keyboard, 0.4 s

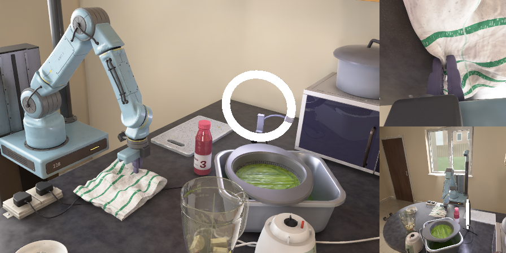R -155 675 1145, 0 100 0, -56 0 -83, 6. Camera 716, 1 41 91, 100 -3 0

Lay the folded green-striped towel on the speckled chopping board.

> d31 r41 w63 e2 x6
